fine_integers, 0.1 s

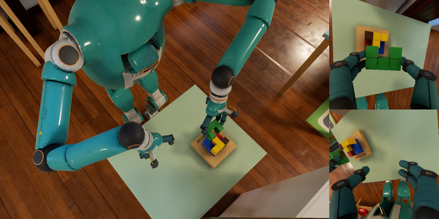R 441 -167 966, 10 29 -95, -32 -90 -31, 66, tips 0 -42 145, 12 41 146, -12 41 147. L 504 38 931, 29 -28 -91, 4 -95 31, 69, tips 0 42 146, 12 -44 147, -12 -44 146. Base. Camera 636 -286 1798, -33 25 -91, 65 76 -2
44142,-16696,96561,-27924,4793,-715,6643,0,-4237,14546,1151,4110,14648,-1152,4122,14669,50421,3809,93083,28069,1196,4040,6872,0,4191,14554,1152,-4388,14673,-1151,-4396,14648,0,0,0

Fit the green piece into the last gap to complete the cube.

44002,-18229,96159,-29343,1749,-3621,6709,0,-4256,14546,1151,4098,14650,-1152,4154,14671,51365,3999,92558,29843,878,5032,5375,0,1832,14157,1151,-2498,14475,-1152,-2412,14447,-3,1,0
